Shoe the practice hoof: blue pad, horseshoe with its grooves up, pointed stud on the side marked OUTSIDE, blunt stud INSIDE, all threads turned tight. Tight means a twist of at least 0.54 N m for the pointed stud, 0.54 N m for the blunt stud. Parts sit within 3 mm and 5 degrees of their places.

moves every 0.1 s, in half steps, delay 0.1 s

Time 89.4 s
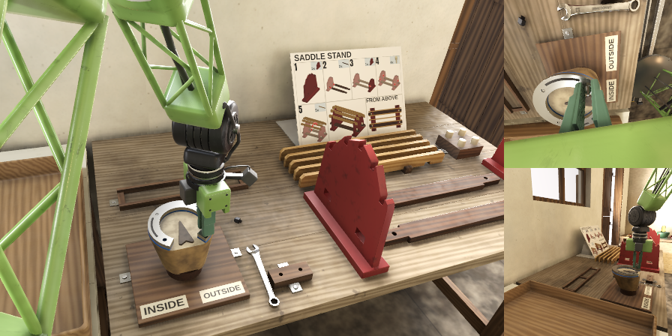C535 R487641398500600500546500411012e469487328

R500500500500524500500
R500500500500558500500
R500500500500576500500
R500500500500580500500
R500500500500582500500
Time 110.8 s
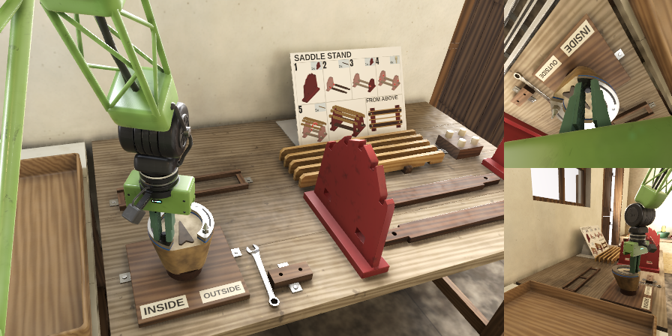C535 R468640390500600500402500517012e458483323

R500500500500584500500
R500500500500584500500
R500500500500584500500
R500500500500582500500
R500500500500582500500
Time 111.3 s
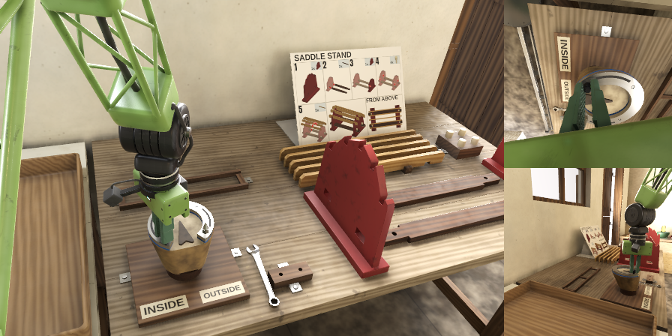C535 R468640390500600500442500582012e459483323

R500500500500584500500
R500500500500584500500
R500500500500584500500
R500500500500584500500
R500500500500584500500
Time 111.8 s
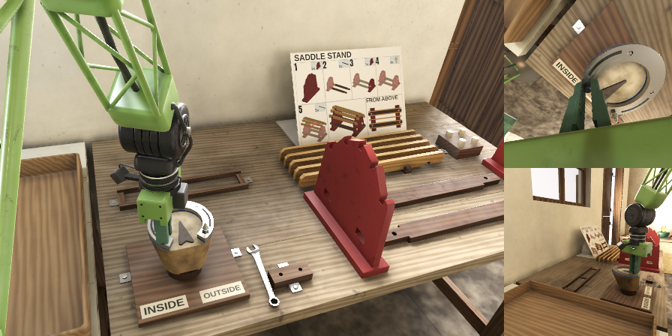C535 R468640390500600500516500599012e458483323

R500500500502584500500
R500500500502584500500
R500500500500582502500
R500500500500582502500
R500500500500584500500
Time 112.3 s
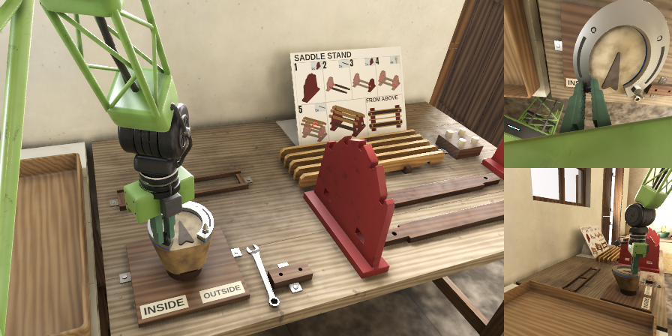C535 R468640390500600500580500560012e459483323

R500500500500584500500
R500500500500560500500
hold
R500500500500504500500
hold
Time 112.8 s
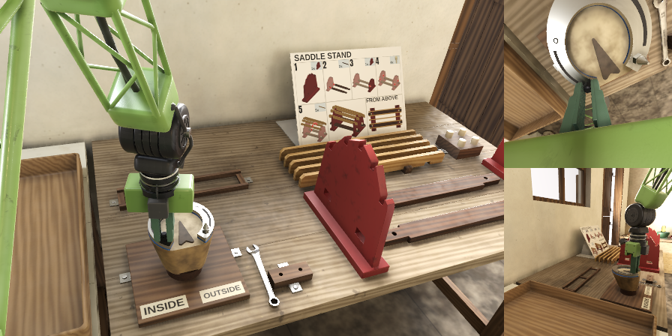C535 R468640390500600500600500506012e459483323

R500500500500500500510
R500500500500476500508
R500500500500442500500
R500500500500422500500
R500500500500416500500
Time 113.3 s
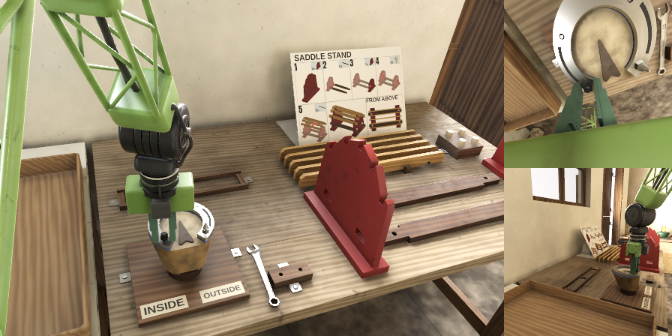C535 R468640390500600500597500526020e459483323

R500500500500416500500
R500500500500416500500
R500500500500418500500
R500500500500418500500
R500500500500416500500
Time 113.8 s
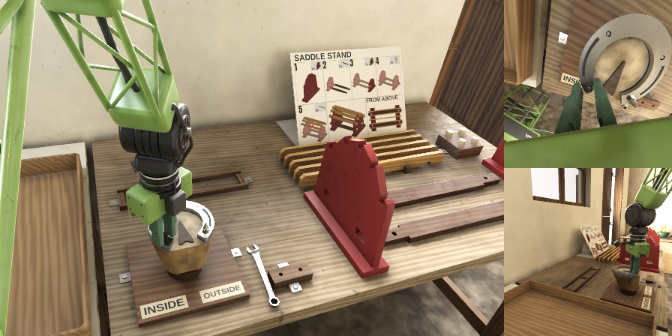C535 R468640390500600500551500586020e459483323

R500500500500416500500
R500500500500416500500
R500500500500416500500
R500500500500416500500
R500500500500418500500
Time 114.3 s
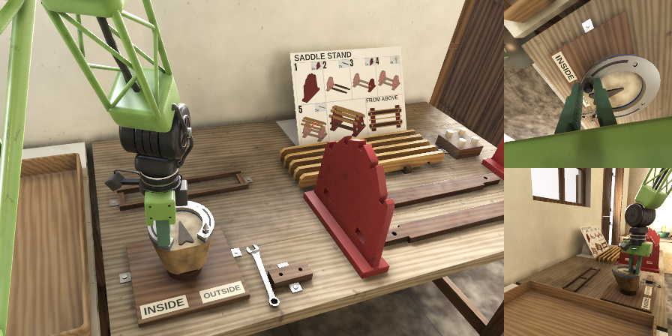C535 R468640390500600500476500597020e459483323

R500500500502418500500
R500500500502416500500
R500500500500416498500
R500500502500416498500
R500500500500416500500
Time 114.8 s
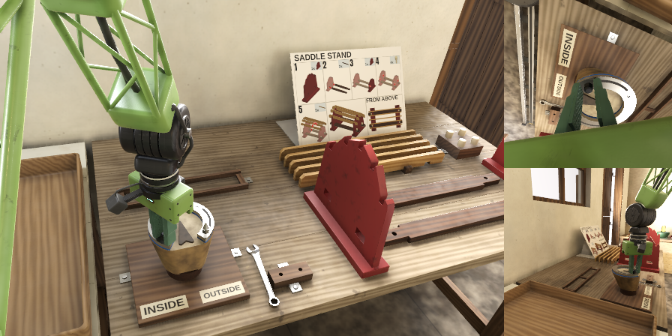C535 R468640390500600501415500553020e459483323

R500500500500418500500
R500500500500418500500
R500500500500416500500
R500500500500416500500
R500500500500416498500
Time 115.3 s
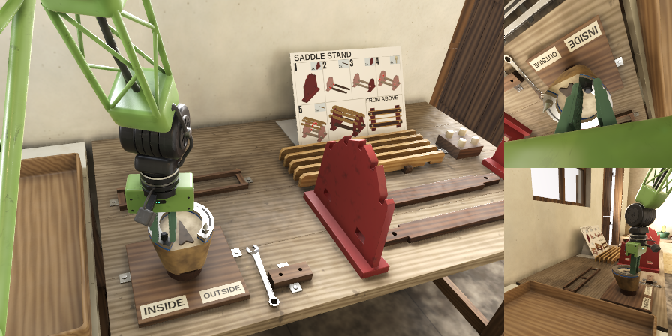C535 R468640390500600501402500478020e459483323

R500500500500416498500
R500500500500418500500
R500500500500418500500
R500500500500416500500
R500500500500416500500
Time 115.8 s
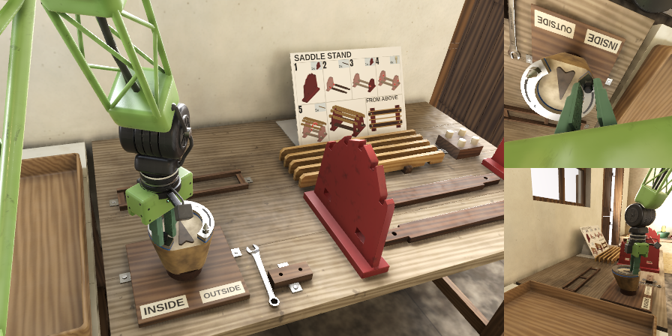C535 R468640390500600500445500416020e459483323

R500500500500418500500
R500500500500418500500
R500500500500416500500
R500500500500416500500
R500500500500420500500
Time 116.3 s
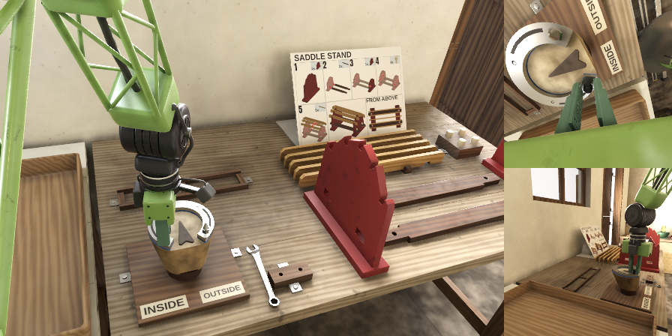C535 R468640391500600500519500402020e459483323

R500500500500448500500
R500500500500480500500
hold
hold
R500500500500500500480
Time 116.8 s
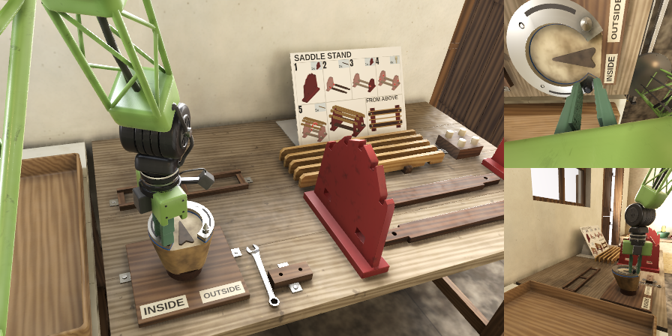C535 R468640390500600500555500417020e459483323

hold
hold
hold
R500500500500504500500
R500500500500532500500
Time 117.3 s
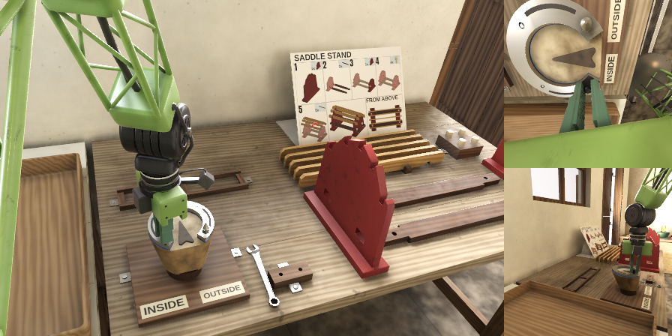C535 R468640390500600500555500417012e459483323

R500500500500564500500
R500500500500580500500
R500500500500582500500
R500500500500584500500
R500500500500584500500
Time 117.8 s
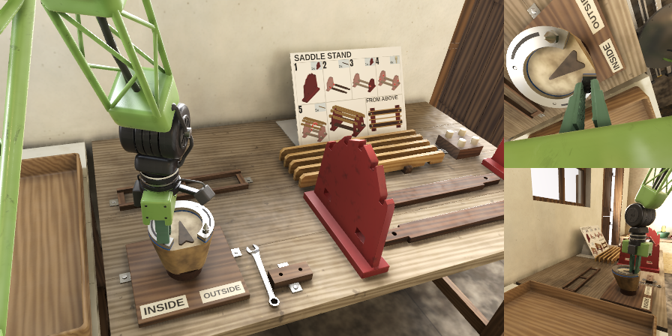C535 R468640390500600500497500400012e459483323

R500500500500584500500
R500500500500584500500
R500500500500584500500
R500500500500582500500
R500500500500582500500
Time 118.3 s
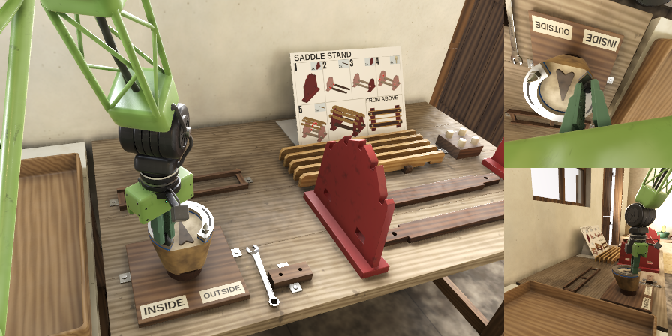C535 R468640390500600500427500431012e459483323

R500500500500584500500
R500500500500584500500
R500500500500584502500
R500500500500584502500
R500500500500584500500
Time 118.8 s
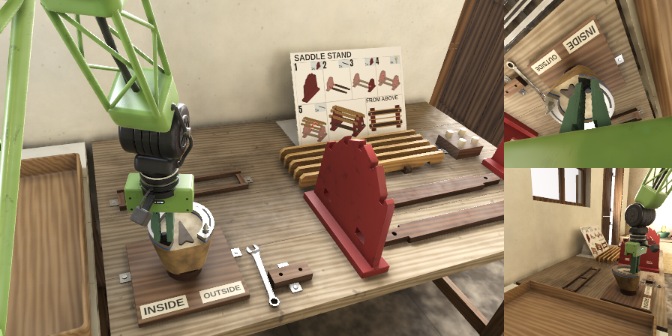C535 R468640390500600500400500502012e459483323

R500500500500584500500
R500500500500584500500
R500500500500584500500
R500500500500582500500
R500500500500582500500
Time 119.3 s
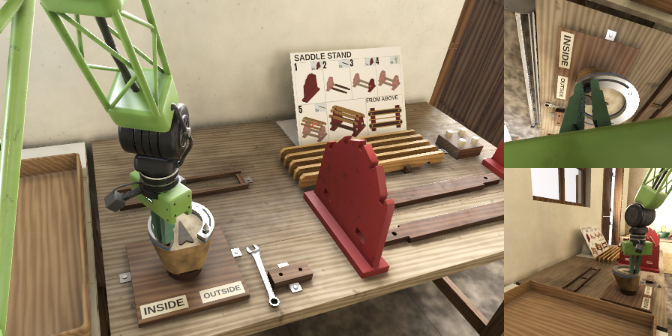C535 R468640390500600500430500571012e458483323

R500500500500584500500
R500500500500584502500
R500500500500584502500
R500500500500584500500
R500500500500584500500
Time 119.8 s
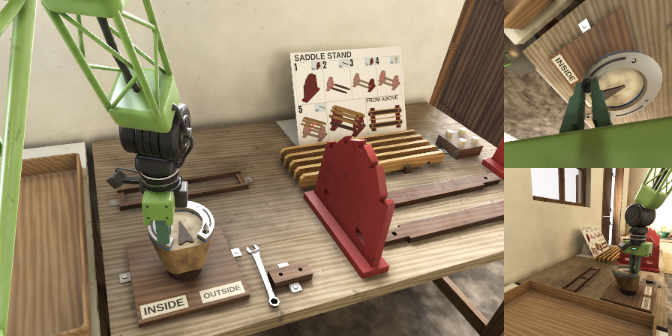C535 R468641390500600500500500600012e459483323

R500500500500584500500
R500500500500582500500
R500500500500582500500
R500500500500584500500
R500500500500584500500
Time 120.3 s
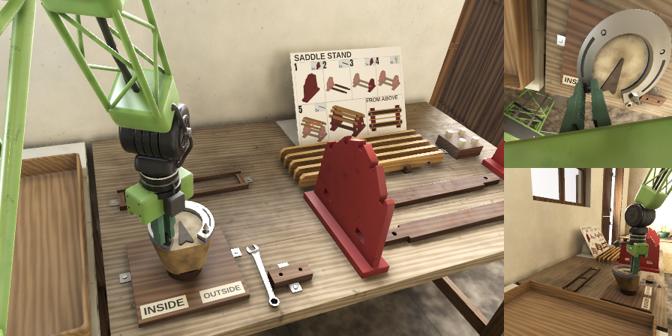C535 R468641390500600500570500572012e459483323

R500500500500584500500
R500500500500584500500
R500500500500576500500
R500500500500546500500
hold
